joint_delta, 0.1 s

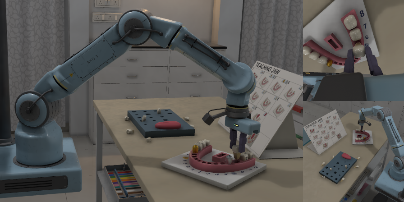R joints 28 45 2 77 -21 69 -61, 607 -271 88, 1 0 -100, 29 -96 0, 26. Torso joints 523. Base. Camera 41 -1372 494, 26 94 -23, 96 -26 3

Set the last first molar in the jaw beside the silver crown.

R499499499504501494504496 B500500500
